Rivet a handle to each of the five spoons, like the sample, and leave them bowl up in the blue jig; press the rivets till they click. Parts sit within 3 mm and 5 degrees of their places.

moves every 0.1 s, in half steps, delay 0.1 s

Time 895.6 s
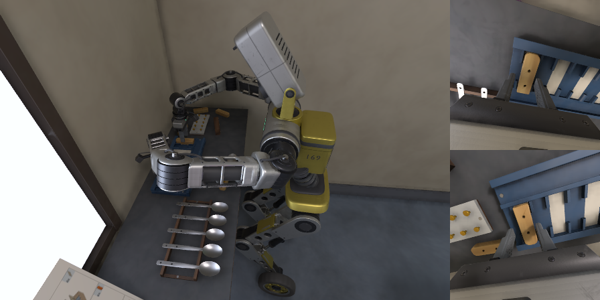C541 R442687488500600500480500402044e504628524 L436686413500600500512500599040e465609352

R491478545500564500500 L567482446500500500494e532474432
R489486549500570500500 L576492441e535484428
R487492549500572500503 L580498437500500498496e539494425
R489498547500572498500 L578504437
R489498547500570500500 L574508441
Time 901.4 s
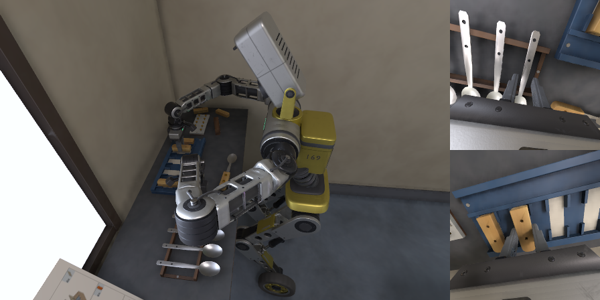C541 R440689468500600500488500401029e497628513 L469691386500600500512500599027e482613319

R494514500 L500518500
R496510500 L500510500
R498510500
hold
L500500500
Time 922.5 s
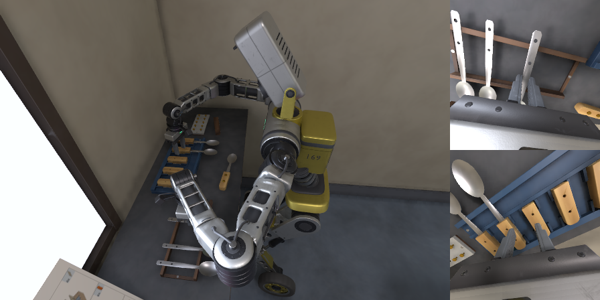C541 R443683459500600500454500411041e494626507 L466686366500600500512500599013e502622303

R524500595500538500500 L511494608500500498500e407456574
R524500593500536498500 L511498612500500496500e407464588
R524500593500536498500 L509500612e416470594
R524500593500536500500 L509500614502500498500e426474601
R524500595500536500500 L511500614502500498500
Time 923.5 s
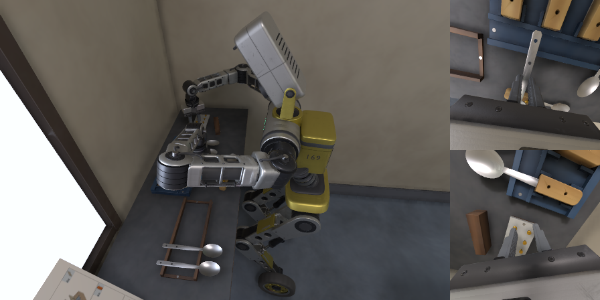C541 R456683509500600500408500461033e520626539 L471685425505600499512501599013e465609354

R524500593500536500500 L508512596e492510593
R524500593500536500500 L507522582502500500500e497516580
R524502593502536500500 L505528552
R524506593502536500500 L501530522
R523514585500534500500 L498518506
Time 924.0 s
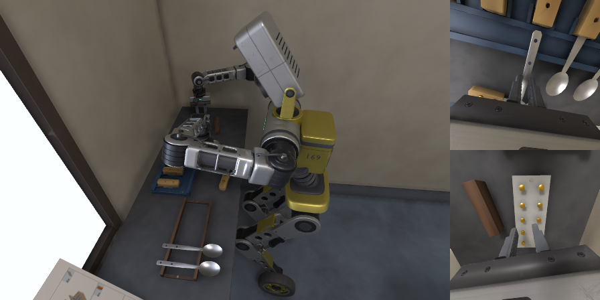C541 R462683534500600500400500494030e533626546 L473690446506600499512500599013e463612377

R521522571500528500497
R513528545500518500500 L500500500
R505526522500508500500
R500518506
L500500500500500498500
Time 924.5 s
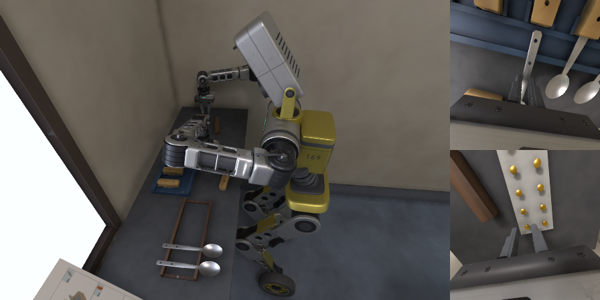C541 R466689548500600499401500512027e538628548 L473691446506600499512500599013e463614378

hold
hold
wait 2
L494500500
L488500501
R498502502 L486500501
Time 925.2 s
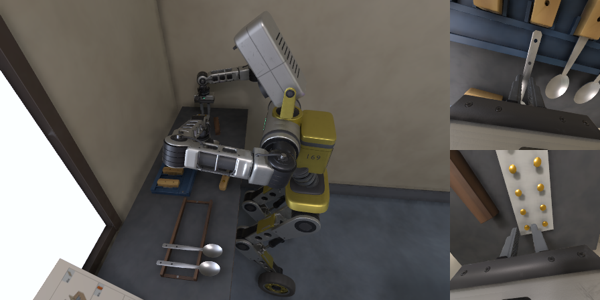C541 R466689548500600500401500512027e538628548 L473691446506600499512500599013e463614378

R496506504 L484500501
R496512504 L478500503500500502500
R496516504 L470500504
R498516502 L466502504500500502500
R500512500 L464502504500500502500
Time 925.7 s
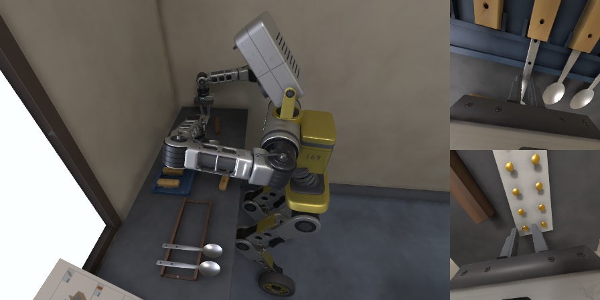C541 R465692548500600500401500512027e537629547 L467691447506600499512500599013e462615378

R500506500 L464502504500500504500
R500502500500502500473 L462500504
L464500504500500502500
L468502504500500502500
L474504504500500506500
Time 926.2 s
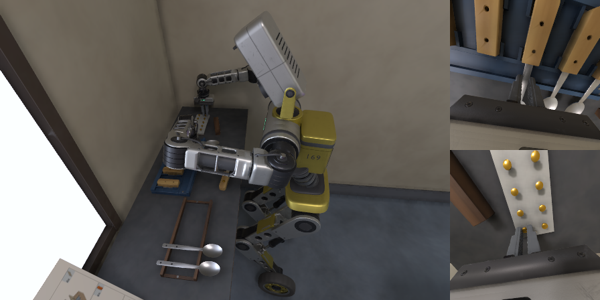C541 R465693548500600500401500513010e537630547 L458692448504600499512500599013e462617379

L480504501501500508500
L484502501
L486500501500500500515
hold
hold
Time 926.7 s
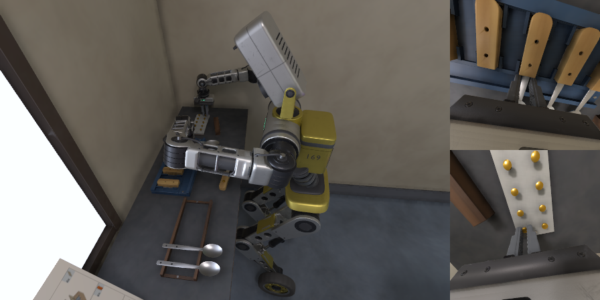C541 R465693548500600500401500513010e537630547 L452693448500600500512500599028e462617380

hold
R500498500 L500498500
R500484500 L500486500
R500466498 L502470494
R497452484 L504462474
R492450466 L505460450
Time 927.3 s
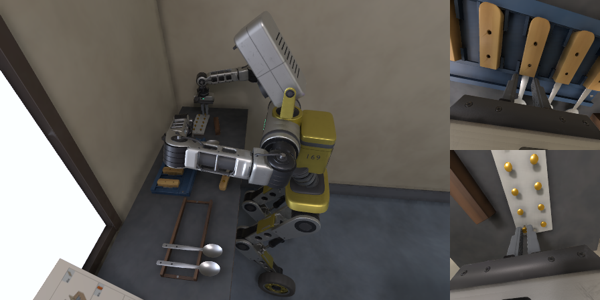C541 R465690548500600500401500513010e537629547 L452690448500600500512500599028e462616379

R482458439e479478491 L505470426e498484462
R477472417 L510482407500500500500e506478411
R474486403 L511494397e513482393
R473494395 L511496393
R471498394 L511500393
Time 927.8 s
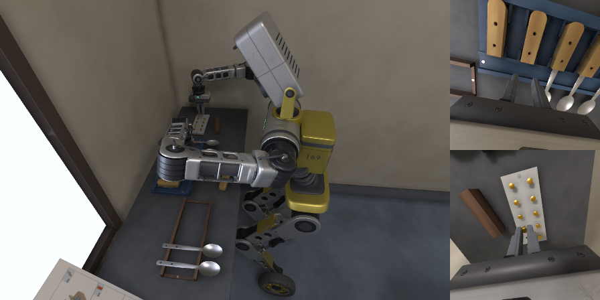C541 R460681531500600500401500513010e531624545 L454683428500600500512500599028e464609359

R471500394 L511500393
R471500394 L513502393
R471502396 L511500393
R474504403 L511500393
R477504415 L511500391e568514407
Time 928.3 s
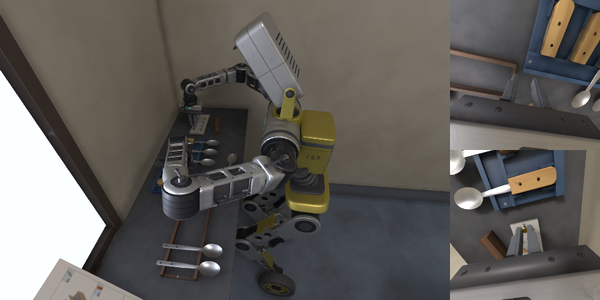C541 R453680503500600500401500513010e517624536 L457683399500600500512500599028e474611331

R484506439 L511500393e577518411
R492508464 L511500393e583530417
R497508486 L511500393e588536426
R498504496 L511500395e592540434
L511504397e593542446
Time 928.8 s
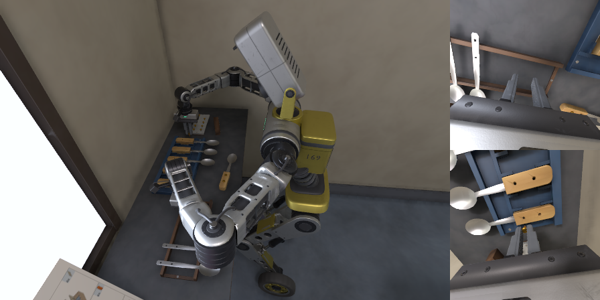C541 R449682489500600500401500513010e509625529 L460683370500600500512500599028e495618308

L512508401
L508516411
L507522425
L505528452
L503528478
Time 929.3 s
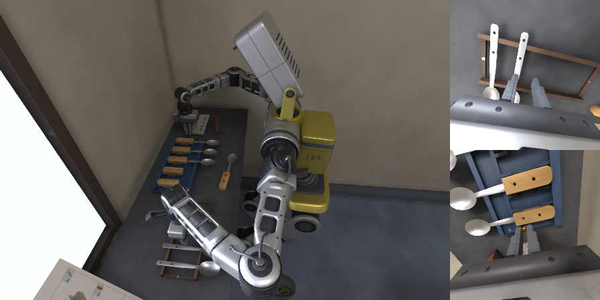C541 R449682489500600499401500513010e509625529 L463686346500600500512500599028e516628297

L500520494
hold
hold
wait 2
R499502492
R499506484
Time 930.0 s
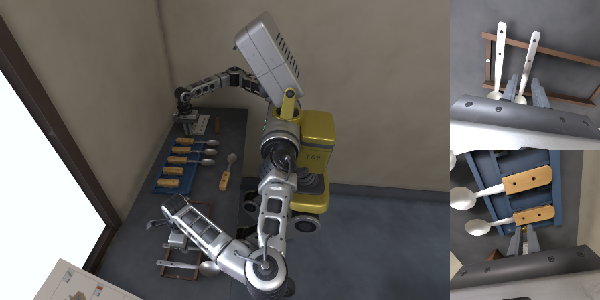C541 R449682489500600500401500513010e509625529 L463690343500600500512500599028e518629297

R497512482 L500508500
R497516486 L500516500
R499518492 L500518500
R500520498 L498516498
R500520500 L500510498
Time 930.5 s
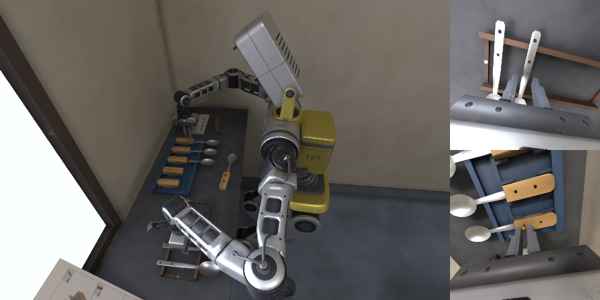C541 R448685485500600500401500513010e507627527 L463693343500600500512500599028e518629297

R500516500 L500504500
R500508500
R500504500
hold
R500500500502500500517 L500500500500500500472
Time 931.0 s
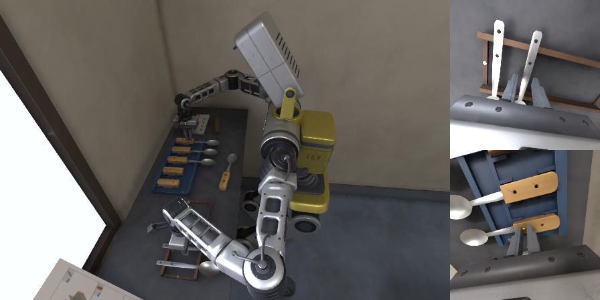C541 R448689485500600500401500513010e507628527 L463694343500600500512500599028e518629297

hold
hold
hold
R500498500 L500498500
R500488504 L500486502
R503478512 L501470508
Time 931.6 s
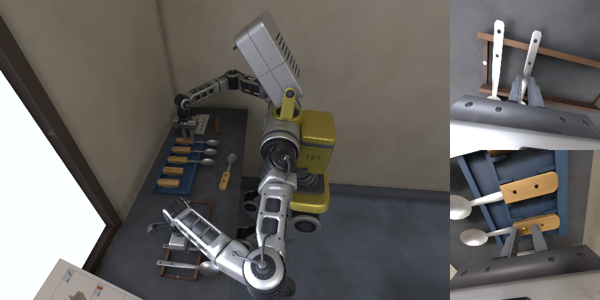C541 R448689485500600500401500513027e507628527 L463694343500600500512500599013e518629297

R504474538 L502462530
R506478566 L505460554
R508486590 L507470578500500498500
R510492602 L508482596
R511498608e544492537 L509494606e411454544
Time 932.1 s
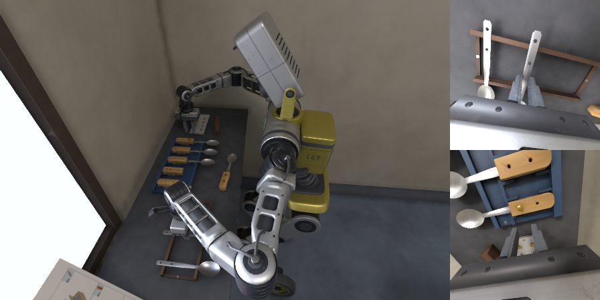C541 R450683498500600500401500513027e513626533 L464685353500600500512500599013e511626299

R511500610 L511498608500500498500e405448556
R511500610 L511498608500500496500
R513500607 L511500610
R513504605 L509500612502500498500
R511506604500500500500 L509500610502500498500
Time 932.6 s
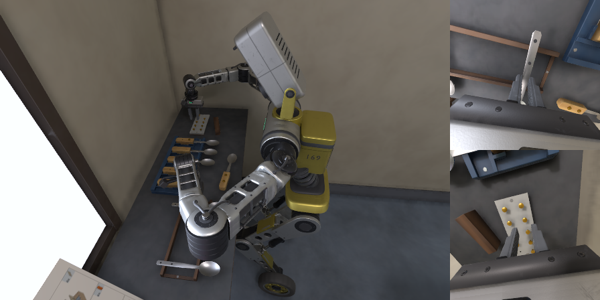C541 R453683527500600500401500513027e524625541 L467684382502600499512501599013e486614315

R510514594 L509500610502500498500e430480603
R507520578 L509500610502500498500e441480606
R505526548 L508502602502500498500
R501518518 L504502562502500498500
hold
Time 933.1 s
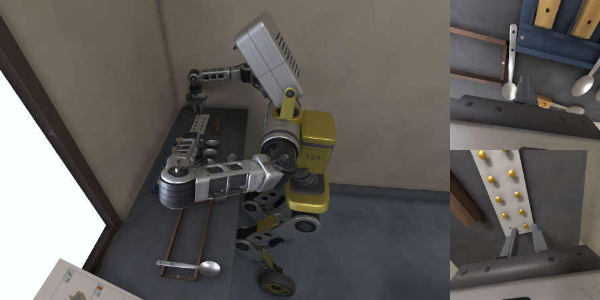C541 R455687549500600500401500513027e527627543 L469684411504600499512501599000e468609342

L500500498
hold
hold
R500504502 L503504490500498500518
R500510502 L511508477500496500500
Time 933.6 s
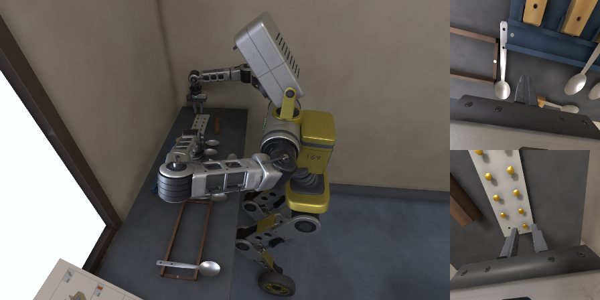C541 R455688549500600500401500513027e527628543 L470685413505600499512500599000e468609344

R500520502 L519514459500494500500
R500524502 L525520444500492500500
R502522502 L522528442500490500500
R500514500 L519532453500492500500
R500508500 L512530473
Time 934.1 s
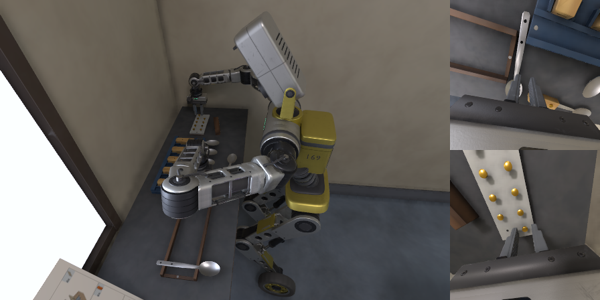C541 R455692549500600500401500513027e527629543 L474689402505600500506500600018e472612334

L505524490
L500514498
hold
hold
R500500500500500500473 L500500500
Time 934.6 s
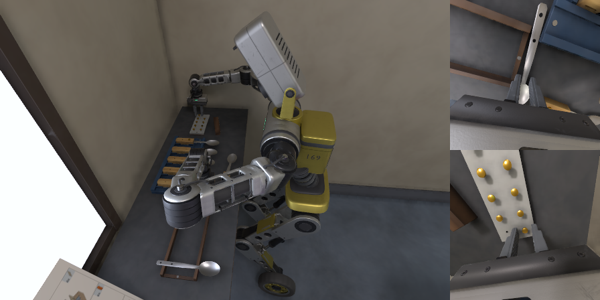C541 R455693549500600500401500513027e527630543 L476694399505600500504500600018e473615331

hold
hold
hold
R500498500
R500484500
R500466498
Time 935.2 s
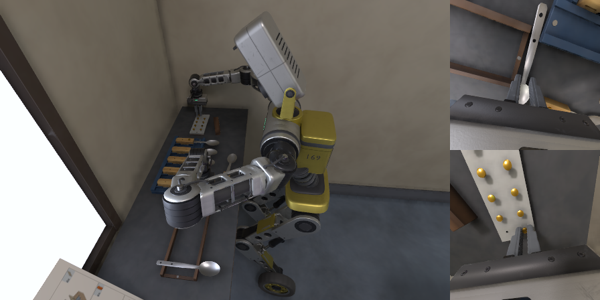C541 R455693549500600500401500513011e527630543 L476694399505600500504500600018e473615331

R497452484
R492448466
R484458439
R477472417
R474486403
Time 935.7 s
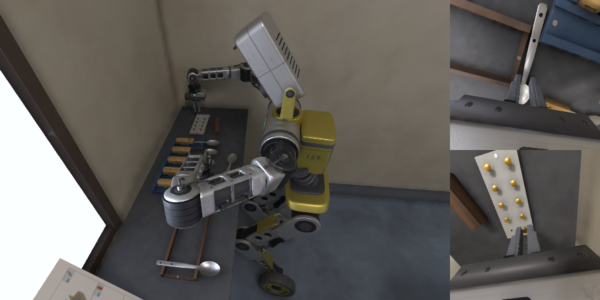C541 R454682542500600500401500513011e526626542 L476694399505600500504500600018e473615331

R473494397
R473500393
R473500393
R473500393
R473500397e453492457
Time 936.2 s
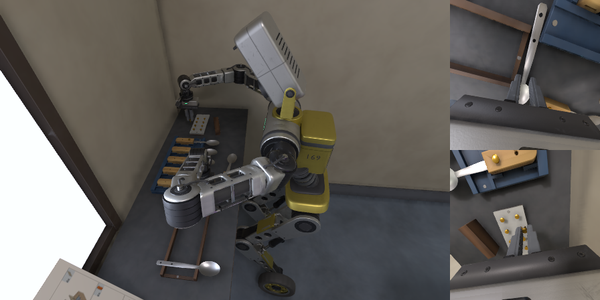C541 R446681515500600500401500513011e516625535 L476694399505600500504500600018e473615331

R474504403
R477504415
R484508439
R492508464
R497506484
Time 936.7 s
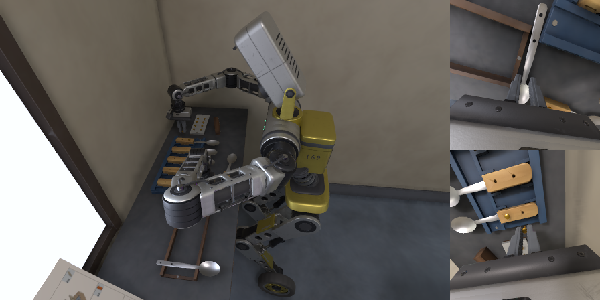C541 R440681492500600500401500513011e505625524 L476694399505600500504500600018e473615331

hold
hold
hold
hold
R500502494 L500504502500498498500
R497504488 L500510502
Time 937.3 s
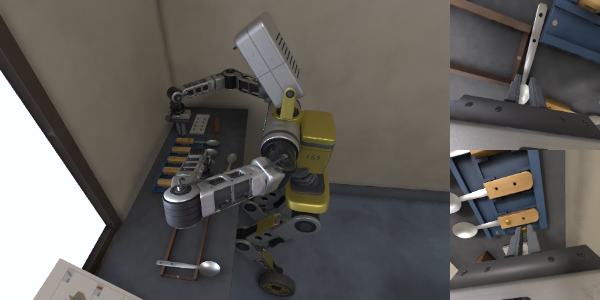C541 R440682490500600500401500513011e504625523 L476694399505600500504500600018e473615331

R497508482 L500512502
R497512482 L502512500
R499514488 L500512500
R500514496 L500510500
R500514500
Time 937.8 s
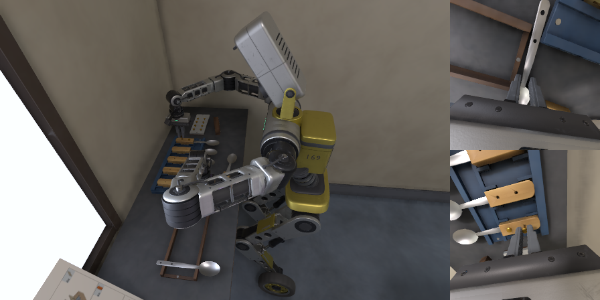C541 R439685486500600500401500513011e502626521 L476697399506600500503500600018e472616332

R500516500 L500502500500500500482
R500516500
R500514500500500500517 L500502502500500500500
R500508500
hold
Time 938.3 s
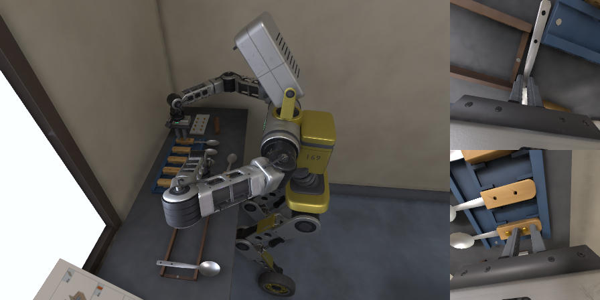C541 R439689486500600500401500513028e502628521 L476698399506600499503500600010e472616332

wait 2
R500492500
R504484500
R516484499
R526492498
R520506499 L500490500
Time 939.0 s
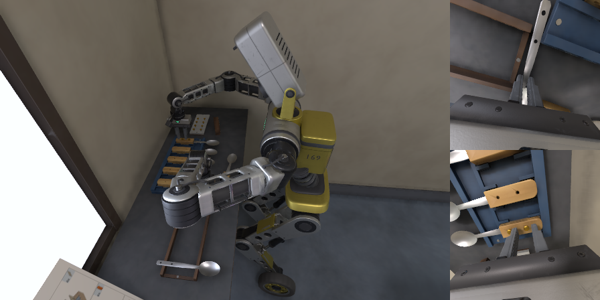C541 R441686486500600500401500513028e503627522 L476698399506600499503500600010e472616332

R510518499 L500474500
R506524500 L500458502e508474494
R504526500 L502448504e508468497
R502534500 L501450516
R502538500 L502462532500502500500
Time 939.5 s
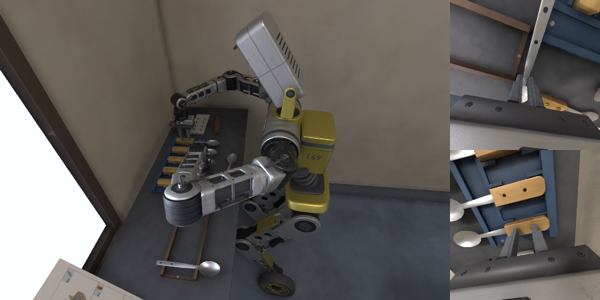C541 R443688486499600500401499513027e505628524 L476690399505600500503500600011e473612331

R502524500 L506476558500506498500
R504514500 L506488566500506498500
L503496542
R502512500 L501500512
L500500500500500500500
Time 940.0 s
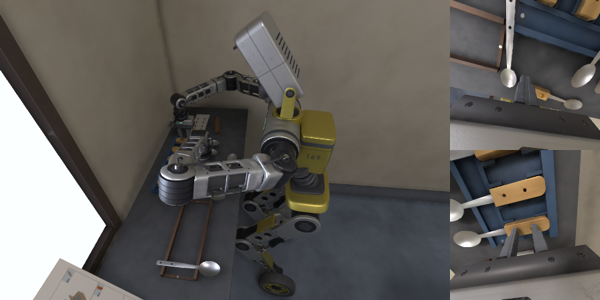C541 R443688486500600500401500513028e504628524 L478684411506600499506500600000e469608342

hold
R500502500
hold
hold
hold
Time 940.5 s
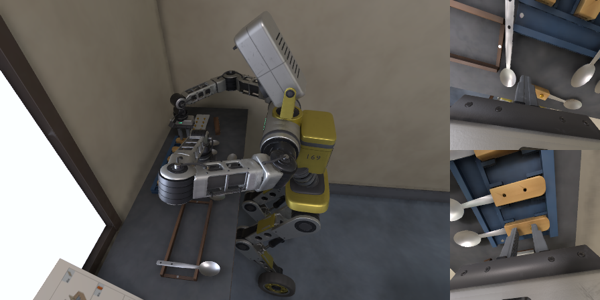C541 R443688486500600500401500513027e504628524 L478684411506600499506500600000e469608342

hold
R500500502 L498502498500500500528
R500492504 L492502493500498504500
R503482510 L483504485501496508500
R512476529 L468506470501494516500
R519478553 L455510459501494522500
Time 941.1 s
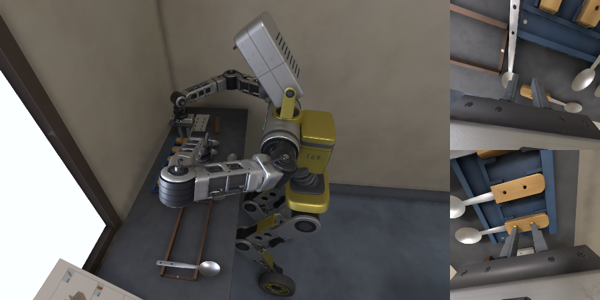C541 R444686487500600500401500512028e505627525 L475684408502600500505500600028e469608340

R527486574 L453516459501494522500
R531494584 L460520464501494520500
R536498592 L475522478499496512500
R536498592 L489520491498498506500
R536500594 L498512498
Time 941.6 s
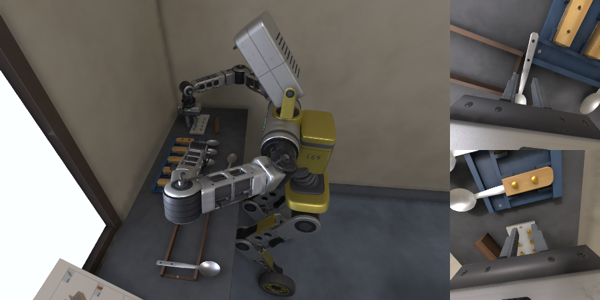C541 R452683508500600500401500513028e517626536 L465689400486599500500500600028e473611331

R536502594
R534504590 L500502500
R532508586
R529516576
R524522563
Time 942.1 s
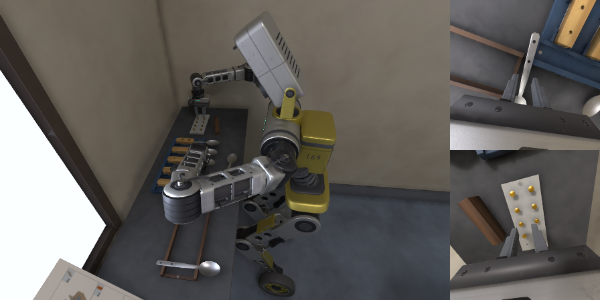C541 R461684532500600500401500513028e531627545 L465690400485599500500500600028e473612332

R515526539
R507526516
R502516504
hold
hold
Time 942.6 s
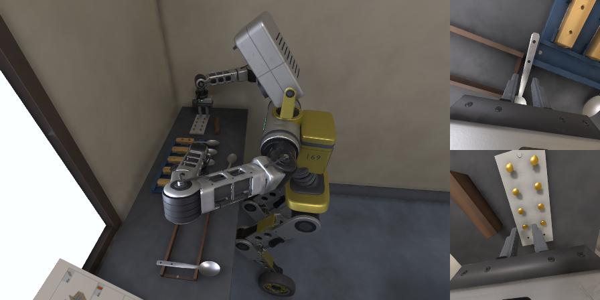C541 R464690539500600500401500513028e536629547 L465690400485599500500500600028e473612332

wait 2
R500508500
R500516500
R500520502
R500518502
R500510500
